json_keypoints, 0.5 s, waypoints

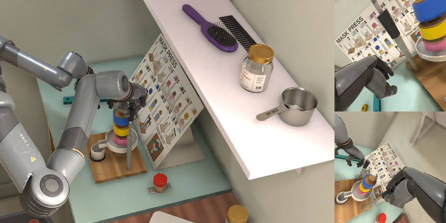R 478 -115 280, 4 2 -100, 77 64 4, 10, tips 17 33 123, 25 60 125, 6 59 124, -14 43 56. L 458 141 82, 0 0 -100, -100 0 0, 28, tips 16 -25 123, 26 -69 125, 6 -69 125, -13 -40 67. Base. Camera 139 -1202 1350, 29 67 -68, 94 -32 8
{"right": {"points": [474.0, -117.1, 399.9, 467.0, -124.6, 279.5, 489.8, -105.5, 280.6], "thumb": [16.7, 33.4, 123.0], "index": [24.7, 60.1, 124.5], "middle": [5.6, 59.1, 124.0], "ring": [-13.6, 43.2, 56.1]}, "left": {"points": [457.7, 141.5, 201.7, 434.0, 141.2, 81.6, 482.0, 141.2, 81.7], "thumb": [16.3, -24.7, 123.4], "index": [25.5, -69.2, 125.0], "middle": [5.6, -69.2, 124.5], "ring": [-13.1, -40.3, 66.7]}, "base": [0.0, 0.0, 0.000]}

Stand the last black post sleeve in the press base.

{"right": {"points": [476.1, -117.0, 386.7, 471.7, -121.3, 266.5, 487.1, -108.5, 267.1], "thumb": [18.8, 48.5, 117.9], "index": [23.7, 50.5, 121.0], "middle": [5.6, 52.0, 120.9], "ring": [-13.4, 42.7, 56.3]}, "left": {"points": [457.7, 141.8, 201.7, 433.9, 141.5, 81.7, 482.2, 141.5, 81.8], "thumb": [16.3, -24.8, 123.4], "index": [25.9, -69.2, 125.0], "ring": [-13.3, -40.5, 65.9]}}
